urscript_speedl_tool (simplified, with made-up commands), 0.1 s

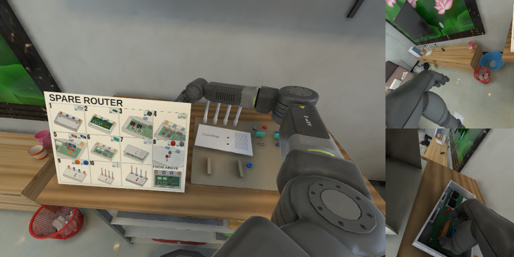R -75 488 509, -6 99 -11, -91 -1 41, 22, tips 15 20 124, 15 71 125, 7 44 65, -10 42 58, -22 41 52. L -483 206 -153, 0 100 0, 76 0 -65, 96, tips 15 12 123, 21 -106 124, 4 -106 125, -13 -107 122, -28 -104 102. Base. Head -39 40. Camera 533, 5 70 71, 100 -7 0

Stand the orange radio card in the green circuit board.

right: speedl(in_tool([0.003, 0.002, -0.008, 0.00, 0.00, 0.00]), a=5)
right: rq_move(236)
right: set_thumb([0.002, -0.009, 0.001])
right: set_index([-0.003, 0.013, -0.001])
right: set_middle([0.000, 0.000, 0.000])
right: set_ring([0.000, 0.000, 0.000])
right: set_little([0.000, 0.000, 0.000])
left: speedl(in_tool([0.000, 0.000, 0.000, 0.00, 0.00, 0.00]), a=5)
left: rq_move(0)
left: set_thumb([0.000, 0.000, 0.000])
left: set_index([0.000, 0.000, 0.000])
left: set_middle([0.000, 0.000, 0.000])
left: set_ring([0.000, 0.000, 0.000])
left: set_little([0.000, 0.000, 0.000])
set_base([0.000, 0.000, 0.00])
set_head([0.00, 0.00])
